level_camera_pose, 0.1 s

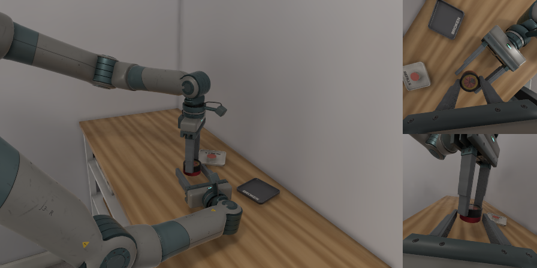R -7 542 904, -38 3 92, 92 0 38, 76. L -5 511 898, 0 100 0, -23 0 -97, 57. Base. Camera 1433, 2 41 91, 100 -5 0
R498635476462503592592500538076 L499628474500600500477500403057 B500500500

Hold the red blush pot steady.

R498635476462503592592500538036 L499628474500600500477500403047
